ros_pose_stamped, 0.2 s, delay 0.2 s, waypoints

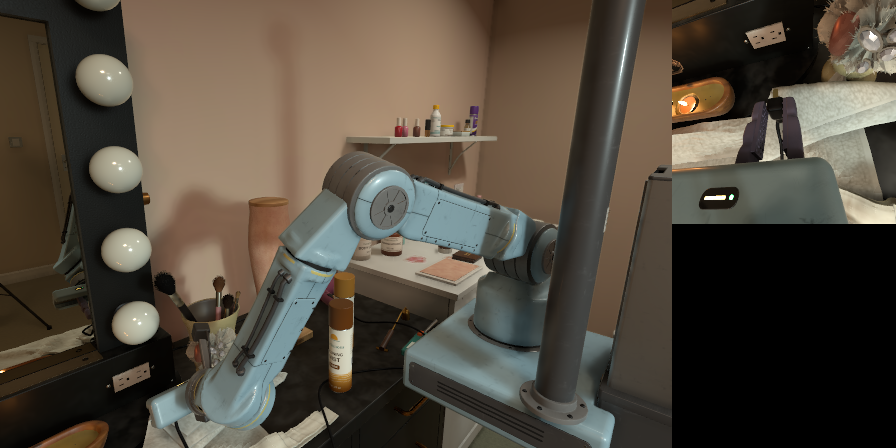R 431 520 119, 90 1 -43, 0 -100 -1, 18. Base. Camera -148 768 555, 65 -72 -24, -74 -67 1
pose: {position: {x: 0.4312, y: 0.5202, z: 0.1195}, orientation: {x: -0.845, y: 0.003, z: -0.535, w: 0.006}}
gripper: {position: 0.0182}
base: {forward: 0.0000, left: 0.0000, turn_left: 0.000}

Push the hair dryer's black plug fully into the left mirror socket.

pose: {position: {x: 0.4976, y: 0.5577, z: 0.0970}, orientation: {x: -0.786, y: 0.006, z: -0.618, w: 0.011}}
gripper: {position: 0.0000}
base: {forward: -0.0001, left: -0.0006, turn_left: 0.000}
